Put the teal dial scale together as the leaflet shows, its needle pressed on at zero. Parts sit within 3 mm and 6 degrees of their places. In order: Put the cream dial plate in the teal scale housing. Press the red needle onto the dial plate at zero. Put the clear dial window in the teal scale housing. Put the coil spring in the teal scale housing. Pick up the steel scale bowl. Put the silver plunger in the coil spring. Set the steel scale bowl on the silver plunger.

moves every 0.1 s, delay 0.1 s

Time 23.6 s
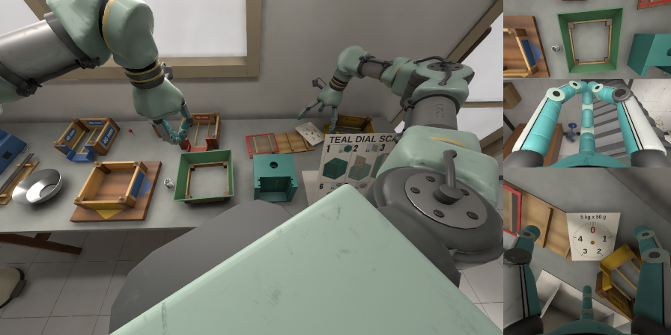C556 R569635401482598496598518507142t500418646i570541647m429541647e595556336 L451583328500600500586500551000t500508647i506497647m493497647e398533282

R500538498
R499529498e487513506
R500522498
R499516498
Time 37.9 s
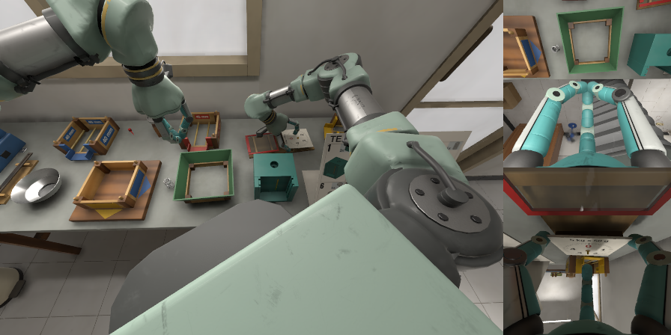C556 R541644387567573510523466591089t500433647i558540646m482510642e553560353 L451582328500600500586500551000t500508647i506497647m493497647e399532282

R494461500502503506500
R490454502503505509500
R486448504505507514500i479470500
R483447506506509517500
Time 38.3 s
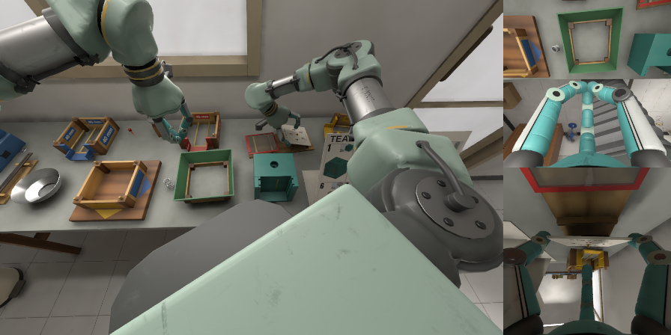C556 R540634388563577510526466590089t500433647i558540646m482510642e557553353 L451582328500600500586500551000t500508647i506497647m493497647e399532282

R481448507507510520500
R482451508507511521500
R484454509507511522500
R485457508507512522500
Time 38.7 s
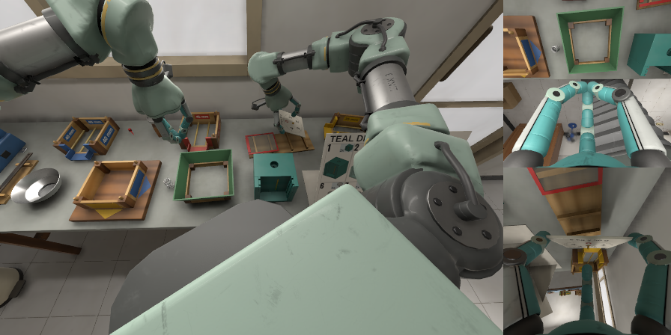C556 R534618390548587511542467584089t500433646i559540646m482510642e564543351 L451582328500600500586500551000t500508647i506497647m493497647e399532282

R487460509507511522500
R488462508506511522500t499522500i479469500
R490465508506511522500
R490467507507511523500
